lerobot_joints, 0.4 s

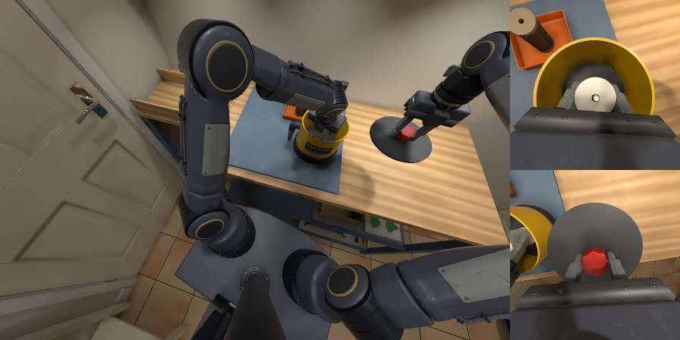R joints 17 38 50 67 -46 96 -158, 536 -209 229, 0 0 -100, 10 -99 0, 43. L joints -30 35 -1 96 -41 37 43, 544 9 134, 47 -10 -88, -20 -98 0, 55. Torso joints 499. Base. Camera 30 29 633, 41 22 -89, 47 -88 0
{"right_j1.pos": 17.3, "right_j2.pos": 37.8, "right_j3.pos": 50.3, "right_j4.pos": 67.2, "right_j5.pos": -46.2, "right_j6.pos": 96.3, "right_j7.pos": -158.4, "right_grip.pos": 39, "left_j1.pos": -30.0, "left_j2.pos": 35.0, "left_j3.pos": -1.4, "left_j4.pos": 95.6, "left_j5.pos": -41.3, "left_j6.pos": 37.2, "left_j7.pos": 43.1, "left_grip.pos": 50, "t1.pos": 499.1, "forward.pos": 0.0, "left.pos": 0.0, "turn_left.pos": 0.0}

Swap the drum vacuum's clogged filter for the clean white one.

{"right_j1.pos": 17.3, "right_j2.pos": 37.8, "right_j3.pos": 50.3, "right_j4.pos": 67.2, "right_j5.pos": -46.2, "right_j6.pos": 96.4, "right_j7.pos": -158.4, "right_grip.pos": 28, "left_j1.pos": -30.2, "left_j2.pos": 36.0, "left_j3.pos": -2.2, "left_j4.pos": 96.3, "left_j5.pos": -42.1, "left_j6.pos": 35.4, "left_j7.pos": 44.3, "left_grip.pos": 71, "t1.pos": 499.2, "forward.pos": 0.0, "left.pos": 0.0, "turn_left.pos": 0.0}
